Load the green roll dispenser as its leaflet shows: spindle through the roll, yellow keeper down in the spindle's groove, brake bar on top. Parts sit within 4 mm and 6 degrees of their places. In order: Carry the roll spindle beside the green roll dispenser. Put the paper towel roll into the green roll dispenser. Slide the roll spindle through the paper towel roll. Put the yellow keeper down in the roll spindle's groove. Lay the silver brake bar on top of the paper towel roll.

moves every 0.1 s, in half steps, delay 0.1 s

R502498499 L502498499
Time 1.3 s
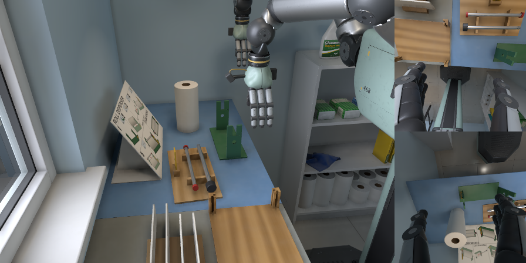C528 R546590588500600500508500400126t500425645i523574647m500574647r477574647e622505578 L542597464500600500491500600126t500576645i523426647m500426647r477426647e583511401

B504498498
B515494494
B528489489
B537486485
B538485484
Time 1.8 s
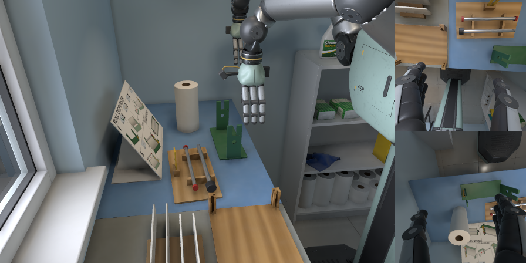C528 R542590593500600501505501400126t500425645i523574647m500574647r477574647e617505581 L535596469499600500493500600126t500576645i523426647m500426647r477426647e576512405

B534486486
B523491491
B509497496
hold
R513490491 L513494491
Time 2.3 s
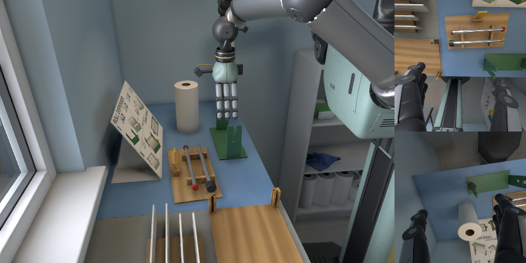C528 R532591602501600500502500400126t500425645i523574647m500574647r477574647e608505588 L521597478500600499497501600126t500576645i523426647m500426647r477426647e559511412

hold
hold
hold
hold
hold
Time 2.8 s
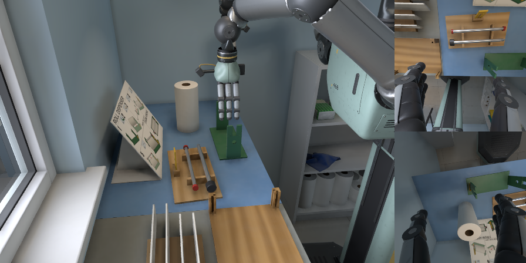C528 R532591602501600500502500400126t500425645i523574647m500574647r477574647e608505587 L521597478500600499497501600126t500576645i523426647m500426647r477426647e559512413

hold
hold
R496506501499498502500 L498506499500494500500t500498500i500502500m500502500r500502500
R489518503497494505500 L495516503501486498500t500494500i500506500m500506500r500506500e495506509
R481534507493490512500 L492530506502472499500t500491500i500509500m500509500r500509500e492510508
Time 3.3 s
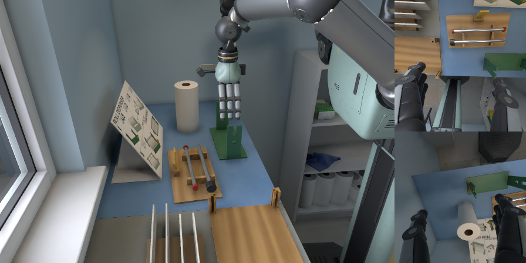C528 R532591601499600500503500400126t500425645i523574647m500574647r477574647e608506588 L522597477500600500494500600126t500575645i523427647m500427647r477427647e559512413

R476548512489486518500 L490542508502460499500t500490500i500510500m500510500r500510500e482526506
R467566516486482523500 L489552510504452499500t500490500i500510500m500510500r500510500e472542505
R458576518484478529500 L487556511504448499500t500492500i500510500m500510500r500510500
R460576518483476533500 L485558510505446497500t500493500i500511500m500511500r500511500
R464570517482478537500 L485562510505444497500t500494500i500511500m500511500r500511500
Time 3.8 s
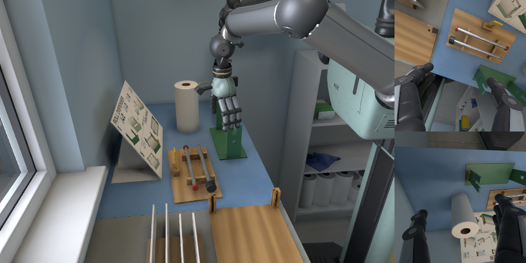C528 R523608606481597486520490403126t500425645i523574647m500574647r477574647e611519599 L518611481501600503454498589101t500561646i523443647m500443647r477443647e553519414

R474562514483480539500 L485560510504444499500t500494500i500511500m500511500r500511500
R479554509485482540500 L485560510504444499500t500493500i500511500m500511500r500511500
R481552507487482542500 L485562510504442499500t500492499i500511500m500511500r500511500
R482548506484482543500 L482562512505444497500t500491499i500512500m500512500r500512500
R482550506484482543500 L480564513503444497500t500490500i500512500m500512500r500512500
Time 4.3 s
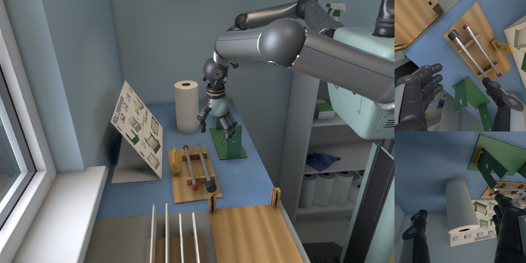C528 R515625610453582466542487410126t500425645i523574647m500574647r477574647e621543611 L513628484501600507415497553076t500552645i523459647m500459647r477459647e546535414

R483552508484484543500 L478566513502444499500t500490500i500512500m500512500r500512500
R483554510484484543500 L479566515502446499500t500490500i500511500m500511500r500511500
R483552510484484543500 L479564515503448497500t500490500i500505500m500505500r500505500
R485546509486486538500 L480558513503450497500t500490500i500504500m500504500r500504500
R490534506490488530500 L482550512502456499500t500489500
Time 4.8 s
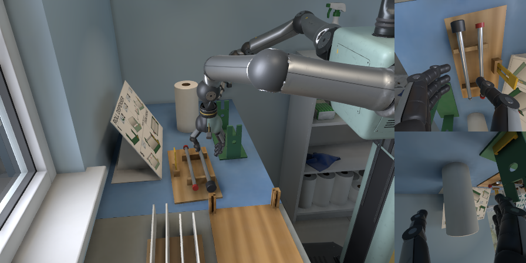C528 R509639612433553447560495420126t500425645i523574647m500574647r477574647e621559613 L506646489500600510400499505049t500539645i523473647m500473647r477473647e542551419

R494522500492492521500 L490536508502470501500i500501500m500501500r500501500
R498512499496496514500 L495520503500482500500t500494499i500505499m500505499r500505499
R501504498 Lt500499500i500501500m500501500r500501500
L502500499t500497500
Lt500495499i500501500m500501500r500501500
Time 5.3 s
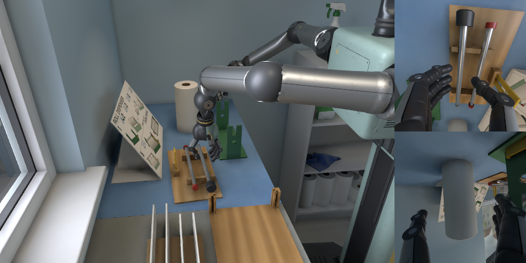C528 R508643612430541441565500424126t500425645i523574647m500574647r477574647e616570613 L504653491499599510401500484037t500531645i523476647m500476647r477476647e541559422

Lt500488497i500505499m500505499r500505499
Lt500498500i500499500m500499500r500499500
hold
R505496497
R505494497 L505496497
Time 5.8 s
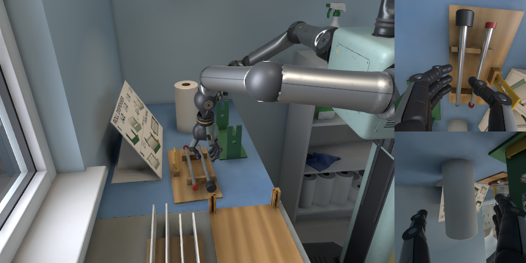C528 R508643612430541441564500423126t500425645i523574647m500574647r477574647e617570613 L504653491498599510401500485033t500526645i523476647m500476647r477476647e541559422

Lt500501500
hold
hold
R494500492 L501504498t500497500i500503500m500503500r500503500
R485504486 L501512496t500495499i500503499
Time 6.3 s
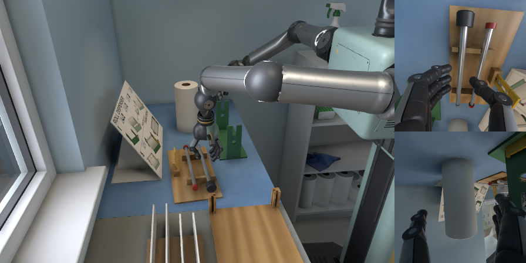C528 R507643612430541441564500423126t500425645i523574647m500574647r477574647e616570613 L504653490498599510401500485033t500527645i523476647m500476647r477476647e541559422

R471508476498500499500 L502524494500498500500t500499500i500501500m500501500r500501500
R459512468t500501500i500499500m500499500r500499500 L502532494t500499500i500501500m500501500r500501500
R451514458 L501538496t500493498i500504499m500504499r500504499
R444514452t500509504i500495502m500495502r500495502 L501538498t500500501i500501500m500501500r500501500
R446512453t500502500i500498500m500498500r500498500 L502534499t500498500i500501500m500502500r500502500
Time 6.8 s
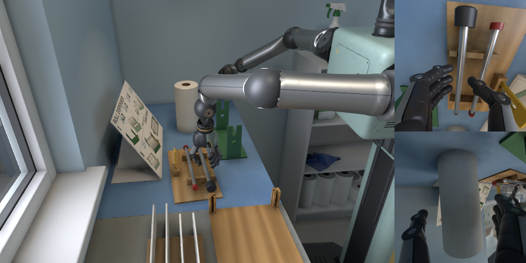C528 R495647603430540441564499424126t500426646i523572647m500572647r477572647e610578612 L504662490499600510401500484024t500521644i523479646m500479646r477479646e541564423

R450508454t500505502i500498501m500498501r500498501 L502530499t500501501i500500501
R459506460t500497498i500501499m500501499r500501499 L503522497t500497500i500504500m500504500r500504500
R469504469t500500498i500498499m500498499r500498499 L503512497t500496500m500505500r500505500
R482500481t500501498 L502504499t500496500i500505500m500505500r500505500
R491498487t500503499i500497499m500497499r500497499 Lt500496500i500504500m500505500r500505500
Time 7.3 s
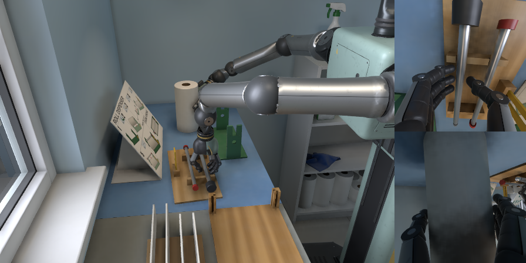C528 R485650595430540441564499424122t500429646i523569647m500569647r477569647e604583610 L503668490499600510401500484020t500520645i523482646m500483646r477483646e541567424

Rt500504500i500496500m500496500r500496500 Lt500496500i500504500m500504500r500504500
Rt500504500i500495500m500495500r500495500 Lt500496500i500504500r500501500
Ri500495500m500495500r500495500 Lt500498499i500501499m500501499r500501499
Rt500503500i500495500m500495500r500495500 Lt500492497i500503499m500504498r500505498
Ri500496500m500496500r500495500 Lt500486494i500506497m500508497r500509497
Rt500503500i500495500m500495500r500495500 Lt500486494i500507498m500509497r500509497
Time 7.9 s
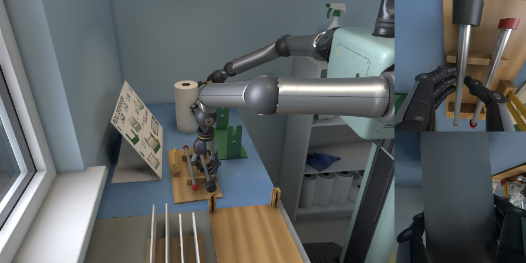C528 R484650594430540441564499423109t500435645i523562647m500561647r477561647e603583609 L504668490499600510401500484012t500516644i523486646m500486646r477485646e541568424

R502498499t500498500i500501500m500501500r500495500 Lt500485494i500509497m500510497r500510497
Ri500501500m500501500r500495500 Lt500486494
Rt500505501i500497501m500497501r500498501 Li500508497
Rt500519502i500490501m500490501r500494501 Lt500487495i500507498m500509497r500509497
Rt500530501i500485501m500485501r500488501
Rt500531501i500483501m500484501r500484501 Lt500488495i500506498m500508497r500508497
Rt500530500i500482501m500482501r500483501
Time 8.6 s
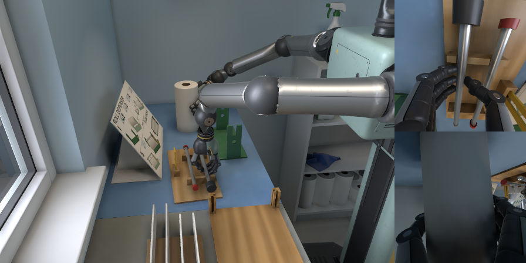C528 R484650594430540441564499423101t500439645i523559647m500558647r477556647e603583609 L504668490499599510401500484011t500515644i523487646m500486647r477486647e541568424

Ri500482501m500482501 Lt500489495
hold
R503496497 Lt500490496i500505498m500507498r500507498
R503486497 L501494496
R502474499 L501488496
R502452499498502499500 L502480499
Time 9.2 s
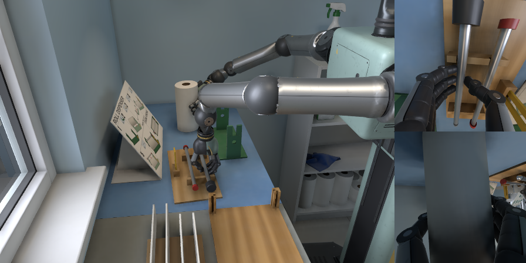C528 R484649594430540441564499423094t500443646i523556647m500555647r477553647e603583609 L503667490499600510401500484011t500515644i523487646m500486647r477486647e541568424

R506434493493502496500 L504472499e498478506
R510430486484506491500 L505464495t500491496
R514438479473510486500 L506458491
R516448471461512481500 L514460485r500506497
R519452468454514477500 L523464477m500506497
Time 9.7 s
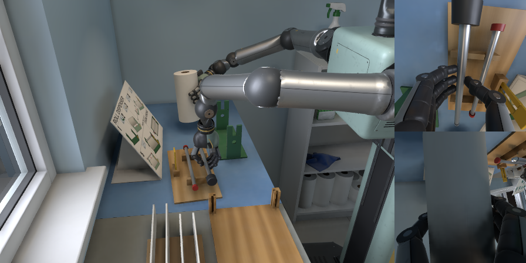C528 R486632590429535439557477421094t500443646i523556647m500555647r477553647e609575612 L505658489498599510401500484011t500516644i523487646m500487647r477487647e541561421

R529460462451516474500 L533474469
R540464457451518474500 L541482463500502500500
R555472450451518474500 L548488453t500489496m500507498r500506498
R564480447453518475500 L553490450t500488495i500506498r500507498
R571484442451518473500 L557492449501502498500t500487495
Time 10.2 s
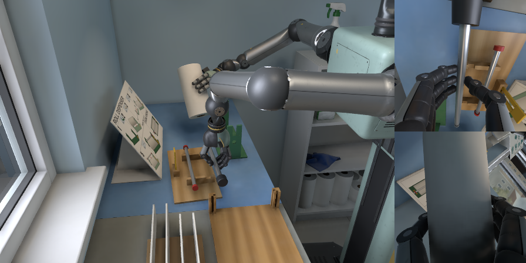C528 R497624578425524438533432434094t500443646i523556647m500555647r477552647e618564613 L516654478498599510401499485011t500515644i523487646m500487647r477487646e540557405

R573484443451518474500 L558494453i500507498m500508497
R575486443451518474500e532466498 L559494458500502500500
R575486443451518474500 L562492463500502500500
R573484443453518475500 L564490469t500489496i500506498
R571486444455518476500 L561492475501502498500
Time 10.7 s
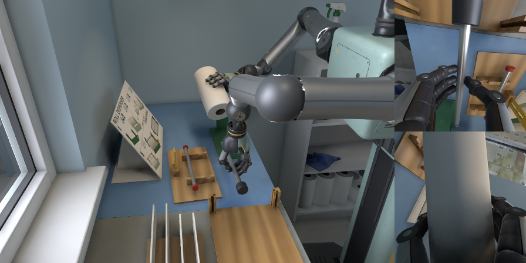C528 R516620563419515443504405469094t500443646i523555647m500555647r477552647e627553613 L531653468498599510401499486011t500515644i523487646m500487647r477487647e542556392

R566488447457516476500 L552494483t500490496i500505498m500507498r500506498e504496485
R558492453462514480500 L539496488500502500500m500506498e503494490
R539494469474510487500 L525496492500502500500e502496494
R521496483487504494500 L516496496t500490496e501498498
R511498490495500497500 Lt500491496r500505498e500498500
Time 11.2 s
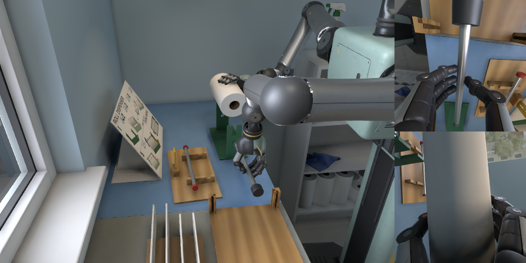C528 R529619553415512449487401498094t500443646i523555647m500555647r477552647e629549612 L540652465499599511401500488011t500516644i523487646m500487647r477487647e543556388

R505498495498500499500
Li500504498
hold
R502500499501500498500 Lt500490496i500505498
R502506499502500492500 Lr500506498
R504514501504500486500 Lt500489496
